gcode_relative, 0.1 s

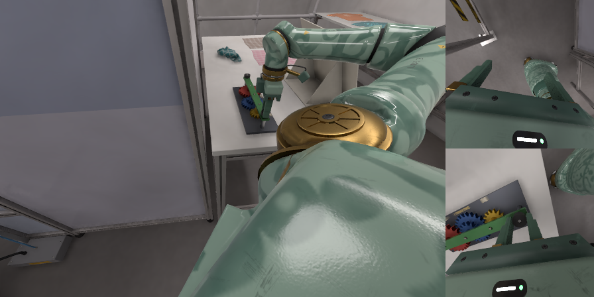R 235 -568 939, -1 0 -100, -41 91 0, 28. L 409 389 998, 1 0 -100, 0 -100 0, 110. Base. Head -62 48. Camera 142 -70 1280, 31 -59 -74, -88 -47 0

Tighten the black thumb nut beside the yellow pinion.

T1 G91 G1 X0.4 Y0.2 Z0.0 A-0.2 B-0.2 C-10.8 S15.1
